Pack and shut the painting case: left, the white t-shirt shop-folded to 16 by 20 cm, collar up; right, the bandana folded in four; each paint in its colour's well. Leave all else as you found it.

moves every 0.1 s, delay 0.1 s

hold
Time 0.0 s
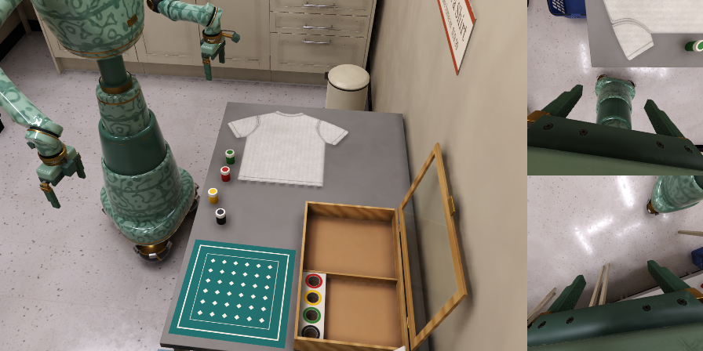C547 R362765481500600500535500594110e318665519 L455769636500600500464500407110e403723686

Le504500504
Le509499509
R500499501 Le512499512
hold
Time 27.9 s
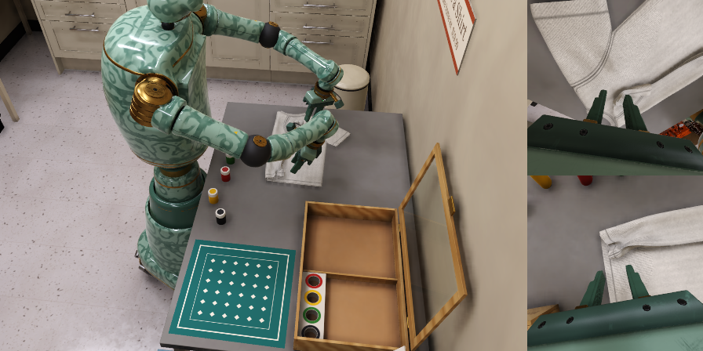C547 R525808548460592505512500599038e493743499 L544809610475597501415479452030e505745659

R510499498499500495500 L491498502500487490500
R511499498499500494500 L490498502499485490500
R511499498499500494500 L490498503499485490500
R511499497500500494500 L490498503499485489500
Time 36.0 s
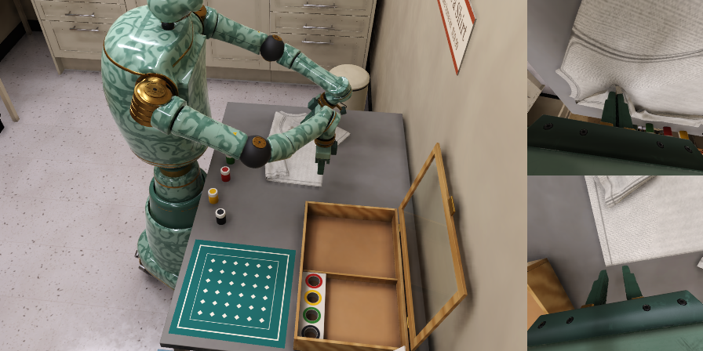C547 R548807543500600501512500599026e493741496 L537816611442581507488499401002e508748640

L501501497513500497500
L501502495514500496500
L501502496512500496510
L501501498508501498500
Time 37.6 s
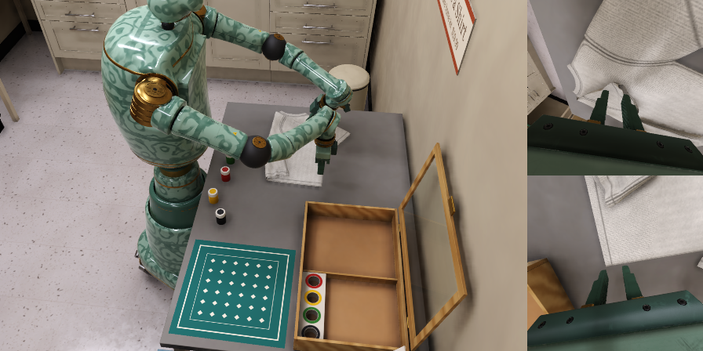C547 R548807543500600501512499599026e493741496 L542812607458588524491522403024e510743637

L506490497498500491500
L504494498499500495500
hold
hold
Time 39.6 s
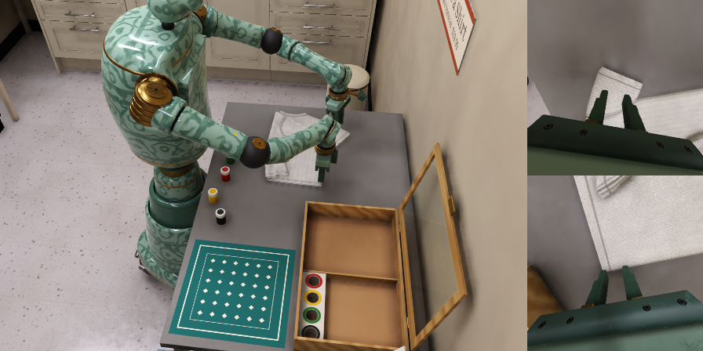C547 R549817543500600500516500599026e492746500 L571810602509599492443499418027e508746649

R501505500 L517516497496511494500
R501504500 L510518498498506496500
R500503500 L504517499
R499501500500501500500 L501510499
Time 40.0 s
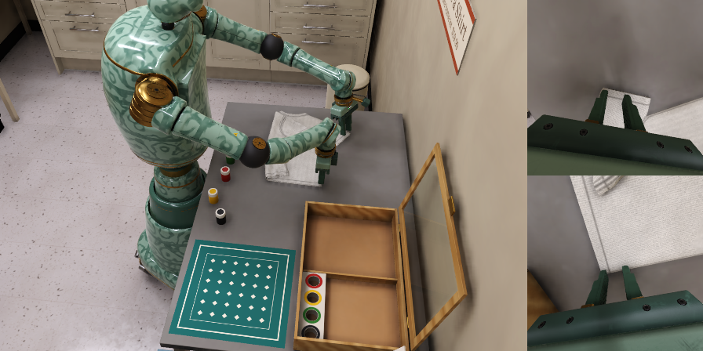C547 R550819543500600500517500599026e492747502 L578818600515598486433500426027e507748642

hold
hold
hold
hold
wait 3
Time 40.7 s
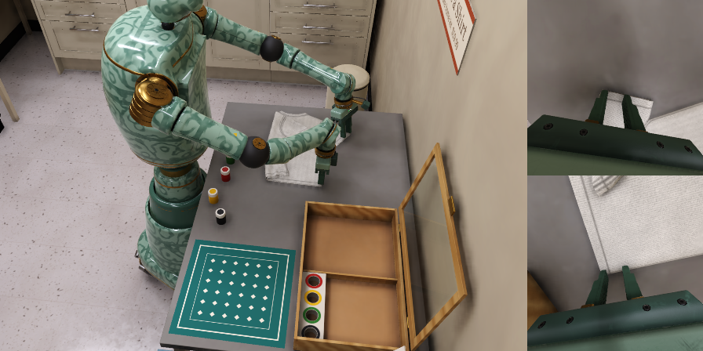C547 R550819543500600500518500598026e492747502 L578819600515598486433500426027e507749640

L499500500
R499501500 L500501500
R499502500 L500502500
R500503500 L500502499
R500503500 L500502500
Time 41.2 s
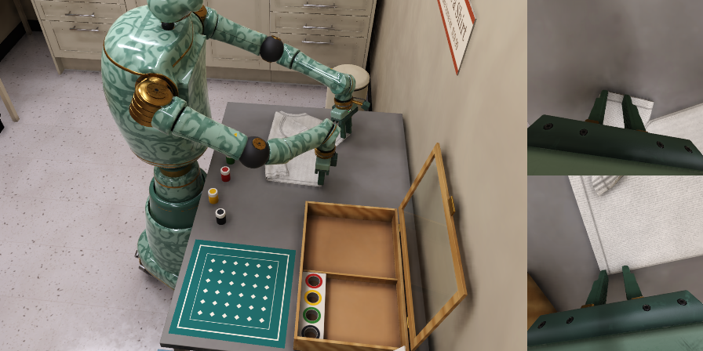C547 R550820543500600500518500598026e491747502 L578820600515598486433500426027e507749640

R499502500 L500502500
R499502500 L500502500
R500503500 L500502499
R500503500
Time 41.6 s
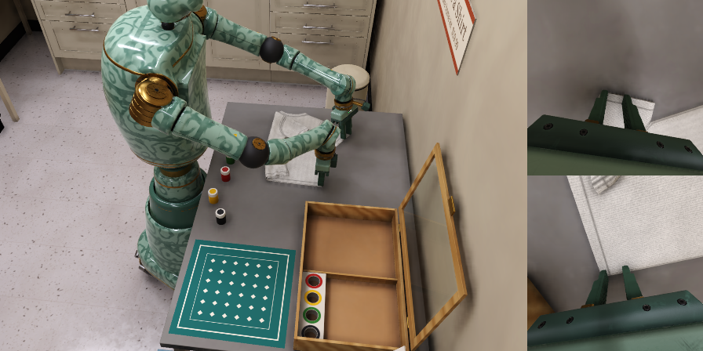C547 R550821543500600500518500598026e491748502 L579821600515598486433500426027e507749639

R499503500 L499502500
hold
hold
R500503501500500500494 L499502499500500500494
R500503502
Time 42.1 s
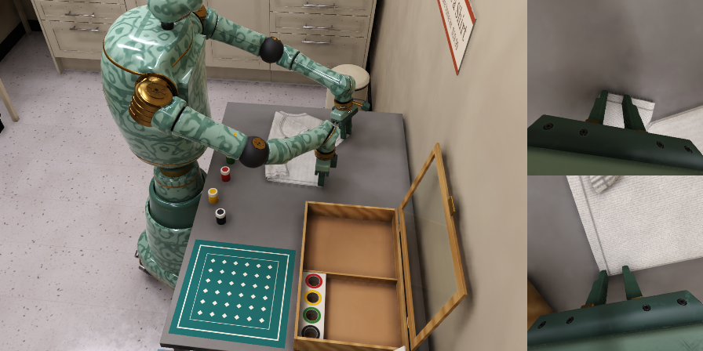C547 R550821543500600500518500598026e491748503 L579821600515598486433500426025e507749639

R500502503500500500490 L499502499500500500494
R500502503 L499503499
R500502503500500499495 L498503499500500501495
R500503504 L498502498
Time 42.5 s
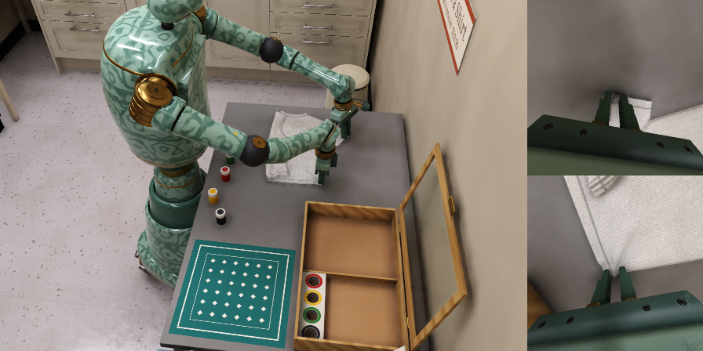C547 R550821544500600500518500598010e492748504 L578821600515598486433500426011e507749639

R500502504501500500497 L498502498500501500497
R500502504
R500503503500500500495 L498503499500500500495
hold
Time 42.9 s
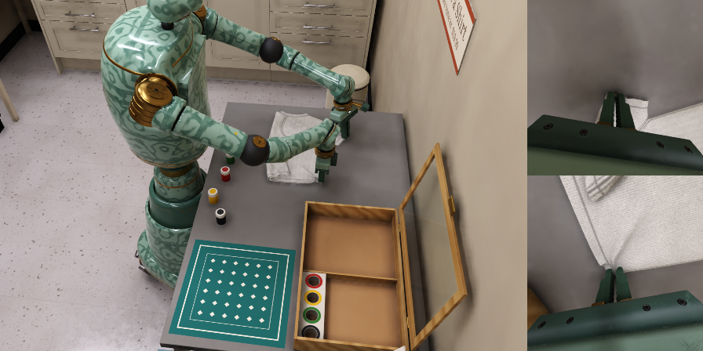C547 R550821545500600500518500598003e492748505 L578821599515598486432500426003e507749639

L499503500
R500502500
hold
hold
R500503500
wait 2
R499501501500500499500 L499499500499499500500
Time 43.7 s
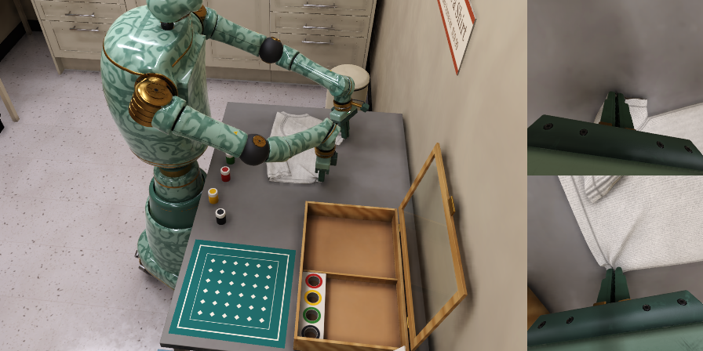C547 R550821545500600500518500598003e492748505 L578821599515598486433500426003e507750639

R499500501500500498500 L497495501499498499500
R498497500499500496500 L496489501499497497500
R496493500499500495500 L494483501498497496500
R496491501499499494500 L491479502498496496500
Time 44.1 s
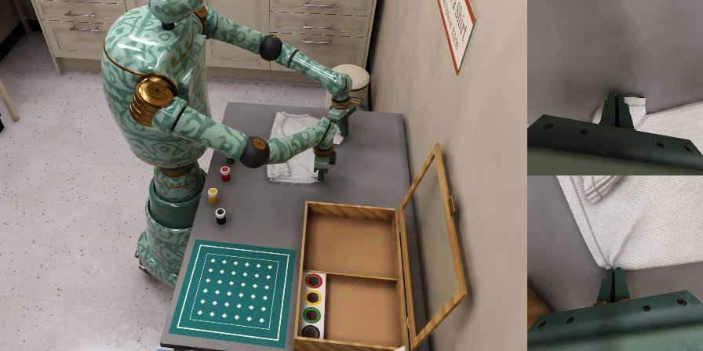C547 R550820546505600499518500598003e491748503 L577818599519597485435501424003e506750644

R495490500499500493500 L488477502498495496500
R493490500499500493500 L486478503497495495500
R492490501499500494500 L484479503497495495500
R492490501498500493500 L482480503497495495500
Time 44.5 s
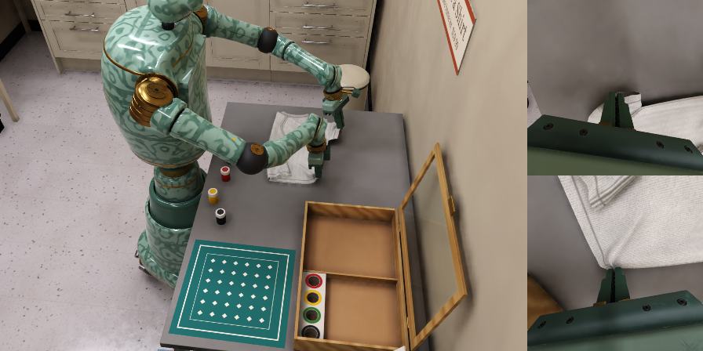C547 R547816546515599498518500598003e490748496 L571808600527595483441503419003e504750657

R492491501498500493500 L481481503497495495500
R491493501499499493500 L479483503498495495500
R491493501499500493500 L478485504498495495500
R490494501499500493500 L477487504497495495500
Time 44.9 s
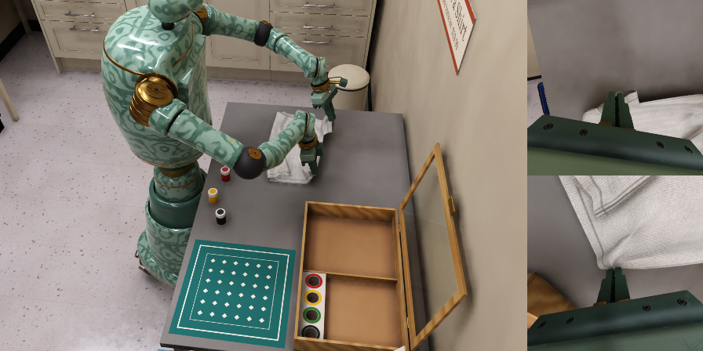C547 R544812546526596496517500598003e488747490 L563800602536591482448504415003e499749668

R490495501499500494500 L476489504497495495500
R489496501498500494500 L475492504498495495500
R489496501498500493500 L475494504498495495500
R490498502499500493500 L475497504498495495500
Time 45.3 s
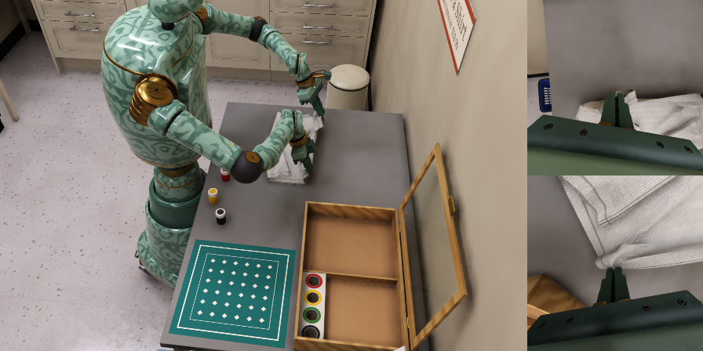C547 R540810547536593494518500598003e487747487 L552796604545587481455504411003e494750677

R490499501499499493500 L475500504498495495500
R490500501498499493500 L476503504498495495500
R490501501498500493500 L476505504498495495500
R490503501499500493500 L476507504497495495500
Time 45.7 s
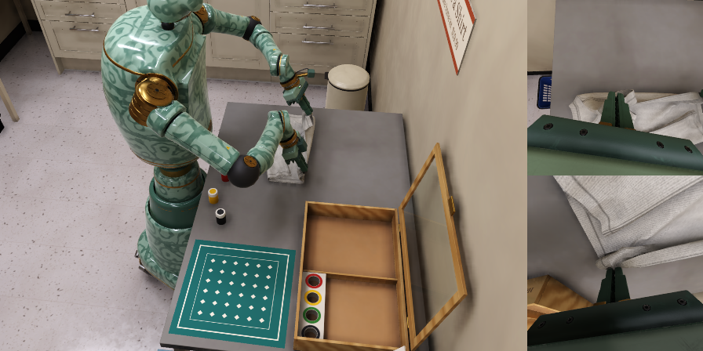C547 R536810547546589492517500599003e485749484 L541796605553583482462504408003e488752683

R490503502499500493500e496505498 L477509504497495495500e485507509
R491504501498500493500e497505500 L479512504498495495500e486508507
R492505501498500493500 L481514503498495494500
R492507501499500493500 L482516503498495494500
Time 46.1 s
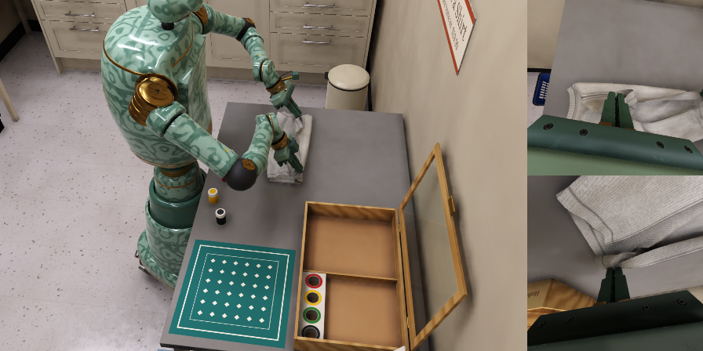C547 R532811548555583490517500599003e483751484 L532801607560578483470503405003e481756687

R493507501499500493500 L483517503497495495500
R494507500499500493500 L485518503497495495500
R495508500499500493500 L487520502498495495500
R496508500499499493500 L489519501498495495500
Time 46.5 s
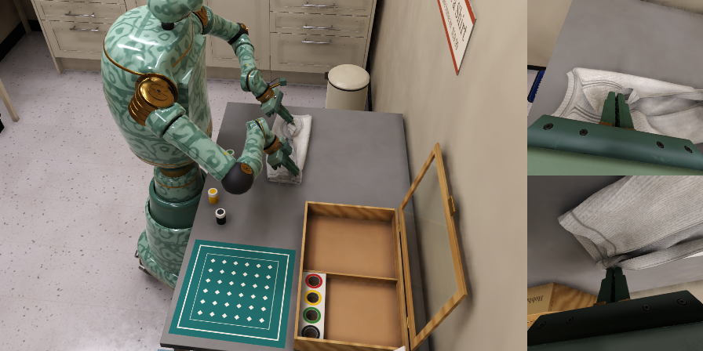C547 R529815548563576489517500598003e480756484 L525809608568572485477501403003e474761688

R497507501499499494500 L492516501498496496500
R498505501499500496500 L495512501499497497500
R498504500499500497500 L497508501499498498500
L498504500
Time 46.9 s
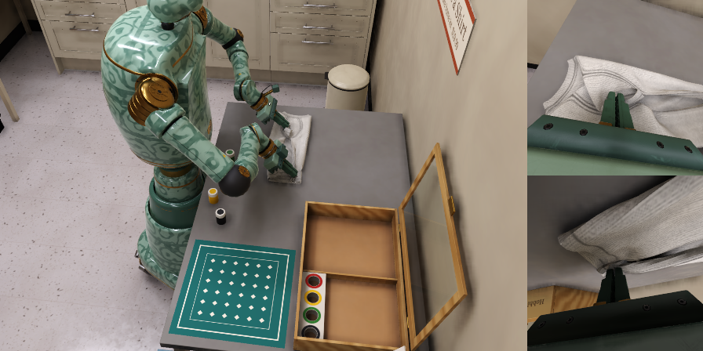C547 R528817549569571488517500599003e478759485 L522815609572568487483500402003e469766686

L499501500
hold
hold
R500499500500500502500 L503495500500500501500
R501496500501500504500 L506489499501501502500e509494500
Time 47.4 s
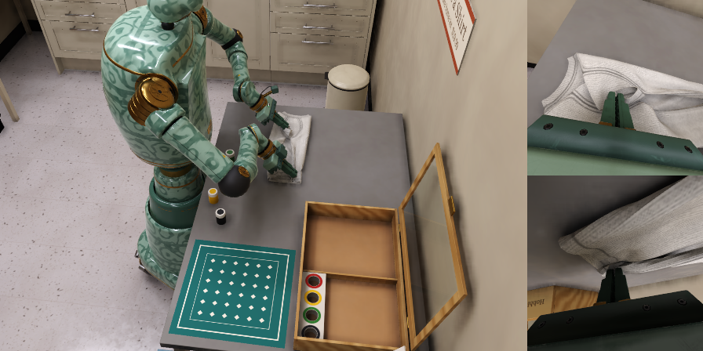C547 R528817549570570488517500599003e478760485 L522816609573568487483500401003e468767686

R503492499501500506500 L510483498501502504500e514490500
R505490498501501507500 L514478497501502506500e517489499
R506489498501501509500 L516476497502502507500e519488498
R508489498502500509500 L517477496502503508500
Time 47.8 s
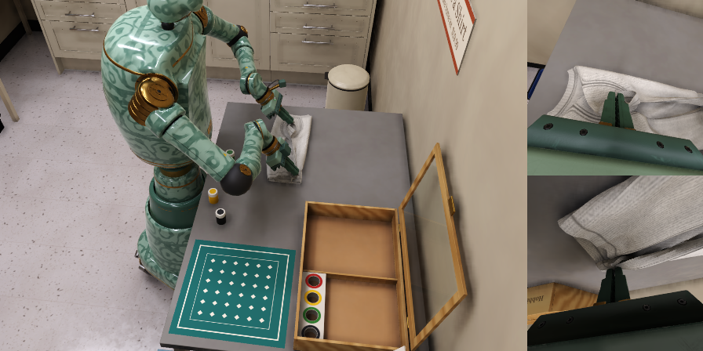C547 R529814548563577489518500598003e479757484 L527808608567573486480500402003e473763686

R509490499502500509500 L518478496502503508500
R509491498501500509500 L519480496502504509500
R510494498501500509500e509486501 L519484496502504510500
R511495498502500509500 L520486496502504510500
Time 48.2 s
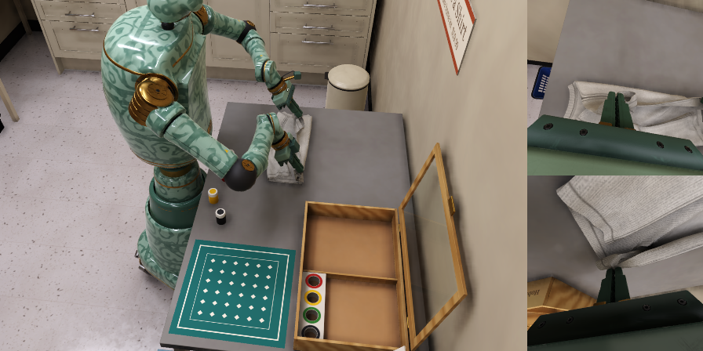C547 R533810547552585491517500598003e482752483 L535799606557581486475500403003e482757684

R510497498502500509500 L520488496503504510500
R510499499502500509500 L520491496503504509500
R510499499501500508500 L520493496502504508500
R509499499501500507500 L519495497502504508500
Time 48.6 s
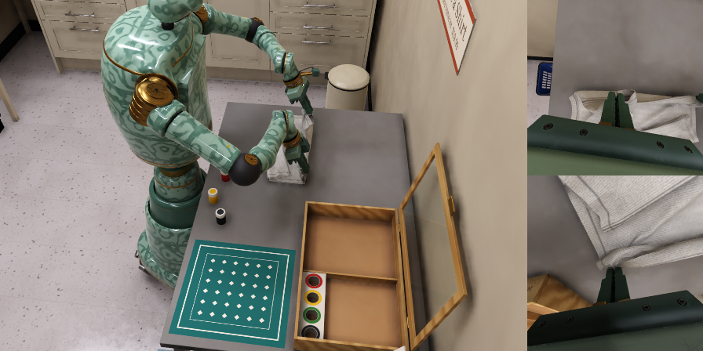C547 R538809547540591493517500598003e485747484 L544795605543589486469500405003e491752679

R507499499501500505500 L514496498502503506500
R505499500501500504500 L509498498502502504500
R502499500 L504499499
hold
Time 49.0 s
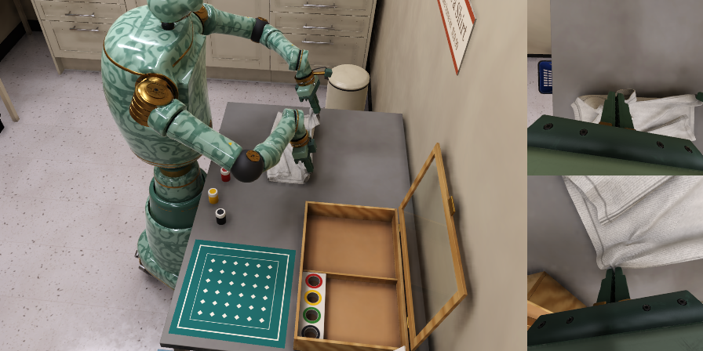C547 R541809546533594494517500599003e487746486 L550793603535593487465500406003e496749675

hold
hold
hold
R499500500500500498500 L498501501499500499500
R497500500500500496500 L495502501499499497500
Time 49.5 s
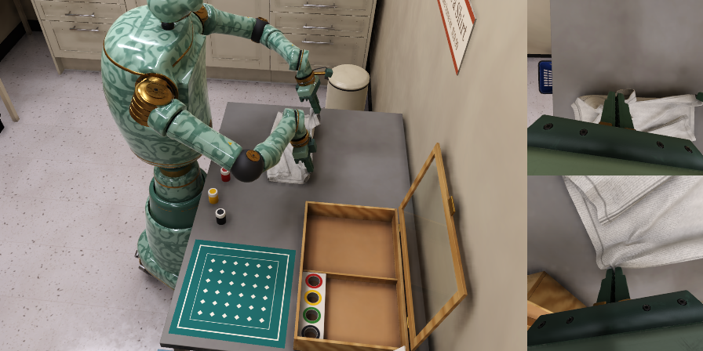C547 R541809546533594494517500599003e487746486 L550793604535593487465500406003e496749674

R495500500499500495500 L490504502498498494500
R494501500498500493500 L487506503497497492500
R493501501498500491500 L485507503497496491500
R492501500498500490500 L484509503497496491500
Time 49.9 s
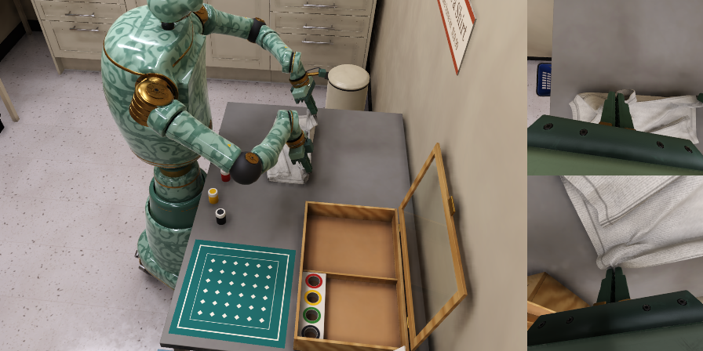C547 R539810546540591493517500598003e486747485 L546795604543589485467500406003e492752678

R492502500498500490500 L484511502497496491500
R493503500498500491500 L484512503497496491500
R493505500498500491500 L484514503498496491500
R493505500498500490500 L484516503498496490500
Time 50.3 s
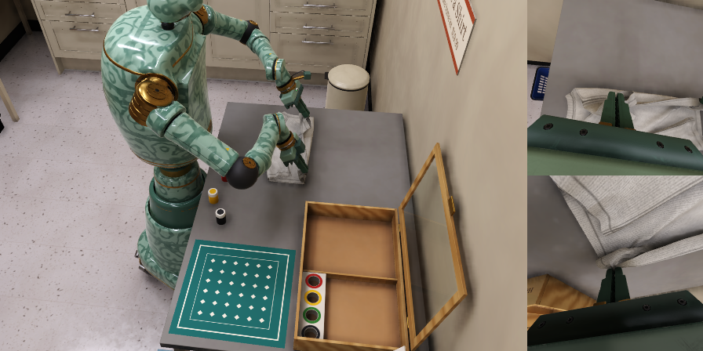C547 R536811547553584490518500598003e483750484 L539800606556582484473500404003e484757683

R492506500499500490500 L484517503498496490500
R493507500498500491500e495508500 L484518503498497490500
R493508500498500491500 L485519503498497491500
R494507500498500491500 L486519503498497492500
